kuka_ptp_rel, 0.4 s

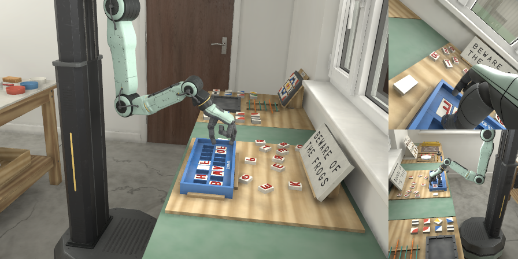R joints 21 -2 120 15 -82 -21, 527 -97 67, 4 -1 -100, 100 5 4, 32, tips 19 21 149, 19 91 150, 9 52 80, -14 50 71. Torso joints 639. Base. Camera 599 -1521 614, -13 93 -33, 99 15 3

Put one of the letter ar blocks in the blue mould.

PTP_REL {A1 1.26, A2 12.88, A3 -11.92, A4 9.93, A5 -6.39, A6 -19.93}
GRIP(32.5)
SET_middle({middle_x -1.0, middle_y 0.3, middle_z 4.6})
SET_ring({ring_x 0.0, ring_y -1.2, ring_z 5.4})
